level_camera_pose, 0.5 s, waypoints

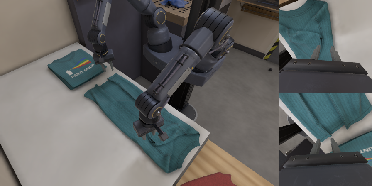R -187 643 761, 12 99 8, -96 13 -24, 36. L 41 638 324, 5 100 4, -89 6 -46, 36. Base. Camera 756, 0 75 66, 100 0 0
R453661440512599508404513476036 L510660331505600504411506454036 B500500500

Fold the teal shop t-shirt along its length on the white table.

R459663448508600499405508532036 L512661326502600502405503468036
